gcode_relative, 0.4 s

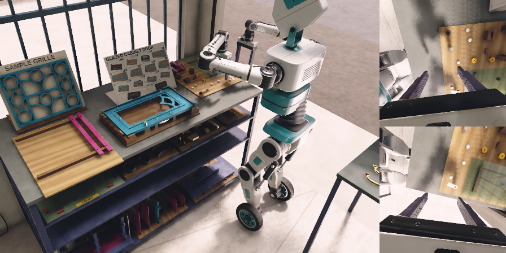R 458 -136 128, 0 9 -100, 100 2 0, 95. L 457 93 128, 0 -8 -100, 100 -2 0, 95. Base. Camera -693 1531 1123, 55 -57 -61, -69 -72 4

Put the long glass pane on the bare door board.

T1 G91 G1 X0.1 Y0.6 Z-0.1
T2 G91 G1 X0.1 Y0.6 Z0.0
M100 (base) 0.0 0.0 -3.0
